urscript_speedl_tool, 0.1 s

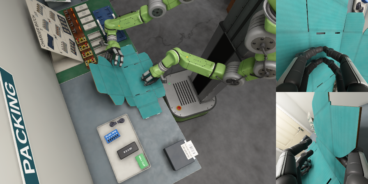R -157 962 532, 9 19 -98, -74 67 6, 55, tips 18 -34 146, 18 37 146, -18 39 147, -18 -34 147. L 30 1047 467, -60 76 -24, -70 -65 -28, 0, tips 18 8 148, 18 -4 145, -18 -4 146, -18 9 148. Base. Camera 1886, -1 93 36, 100 2 0

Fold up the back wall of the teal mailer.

speedl(in_tool([-0.075, -0.116, -0.034, 0.48, -0.40, -1.21]), a=5) # right
rq_move(136) # right
set_thumb([0.000, 0.000, 0.000]) # right
set_index([0.000, 0.000, 0.000]) # right
set_middle([0.000, 0.000, 0.000]) # right
set_ring([0.000, 0.000, 0.000]) # right
speedl(in_tool([0.000, 0.000, 0.000, 0.00, 0.00, 0.00]), a=5) # left
rq_move(254) # left
set_thumb([0.000, -0.034, -0.017]) # left
set_index([0.000, 0.052, -0.014]) # left
set_middle([0.000, 0.052, -0.023]) # left
set_ring([0.000, -0.052, -0.016]) # left
set_base([0.000, 0.000, 0.00])
